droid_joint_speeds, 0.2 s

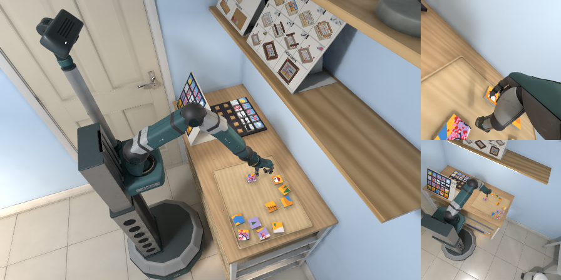R joints 17 49 99 -6 -8, 649 -167 64, -1 -8 -100, 98 -18 0, 37, tips 15 11 124, 15 83 126, 7 44 74. Torso joints 677. Base. Camera 178 -784 1227, 19 62 -76, 93 -35 -6

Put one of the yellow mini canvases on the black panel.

[0.45, 0.05, -0.11, 0.02, -0.43, 0.61, 0.000, 0.000, 0.000, 0.000, 0.000, 0.000, 0.000, 0.000, 0.000, 0.000, 0.000, 0.000, 0.00]
